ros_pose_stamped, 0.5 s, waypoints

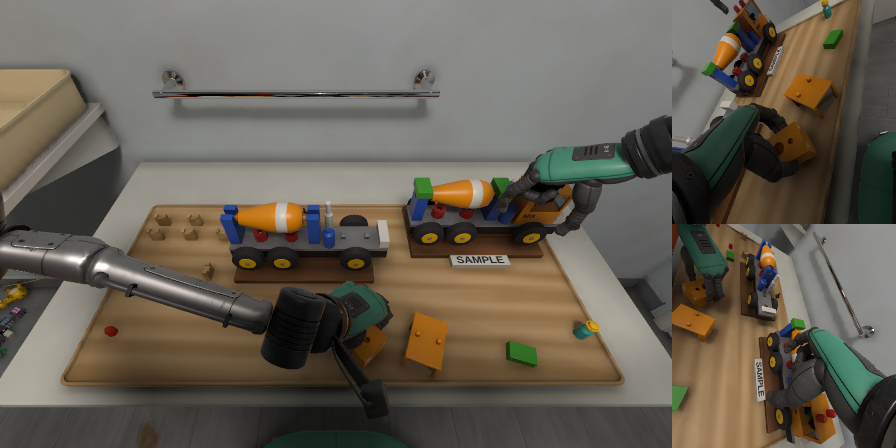R 441 -303 942, 0 -1 -100, 54 84 -1, 47, tips 15 5 124, 15 89 125, 7 44 74, -10 40 66, -22 40 59. L 312 -43 792, 0 0 -100, -68 74 0, 50, tips 15 -15 124, 23 -80 125, 6 -80 125, -10 -41 57, -21 -41 52. Base. Head 0 43. Camera 136 0 1291, 64 0 -77, 0 -100 0
right_pose: {position: {x: 0.4411, y: -0.3027, z: 0.9421}, orientation: {x: 0.281, y: 0.960, z: -0.005, w: 0.002}}
right_gripper: {position: 0.0468}
right_thumb: {thumb_x: 0.0147, thumb_y: 0.0046, thumb_z: 0.1243}
right_index: {index_x: 0.0148, index_y: 0.0894, index_z: 0.1254}
right_middle: {middle_x: 0.0065, middle_y: 0.0435, middle_z: 0.0739}
right_ring: {ring_x: -0.0101, ring_y: 0.0400, ring_z: 0.0659}
right_little: {little_x: -0.0217, little_y: 0.0395, little_z: 0.0591}
left_pose: {position: {x: 0.3120, y: -0.0427, z: 0.7919}, orientation: {x: 0.363, y: -0.932, z: -0.002, w: 0.001}}
left_gripper: {position: 0.0498}
left_thumb: {thumb_x: 0.0150, thumb_y: -0.0150, thumb_z: 0.1242}
left_index: {index_x: 0.0233, index_y: -0.0798, index_z: 0.1252}
left_middle: {middle_x: 0.0058, middle_y: -0.0798, middle_z: 0.1248}
left_ring: {ring_x: -0.0097, ring_y: -0.0409, ring_z: 0.0569}
left_little: {little_x: -0.0215, little_y: -0.0405, little_z: 0.0519}
base: {forward: 0.0000, left: 0.0000, turn_left: 0.000}
head: {pan: 0.001, tilt: 0.751}

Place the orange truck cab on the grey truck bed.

right_pose: {position: {x: 0.4410, y: -0.3027, z: 0.9421}, orientation: {x: 0.281, y: 0.960, z: -0.005, w: 0.002}}
right_gripper: {position: 0.0467}
right_thumb: {thumb_x: 0.0147, thumb_y: 0.0044, thumb_z: 0.1243}
right_index: {index_x: 0.0149, index_y: 0.0896, index_z: 0.1253}
right_middle: {middle_x: 0.0065, middle_y: 0.0435, middle_z: 0.0740}
right_little: {little_x: -0.0217, little_y: 0.0396, little_z: 0.0591}
left_pose: {position: {x: 0.3478, y: -0.0434, z: 0.8844}, orientation: {x: 0.474, y: -0.881, z: 0.000, w: 0.002}}
left_gripper: {position: 0.0354}
left_thumb: {thumb_x: 0.0169, thumb_y: -0.0469, thumb_z: 0.1162}
left_index: {index_x: 0.0220, index_y: -0.0616, index_z: 0.1225}
left_middle: {middle_x: 0.0055, middle_y: -0.0628, middle_z: 0.1213}
left_ring: {ring_x: -0.0107, ring_y: -0.0436, ring_z: 0.0553}
left_little: {little_x: -0.0215, little_y: -0.0415, little_z: 0.0509}
base: {forward: 0.0000, left: 0.0001, turn_left: 0.000}
head: {pan: 0.002, tilt: 0.751}
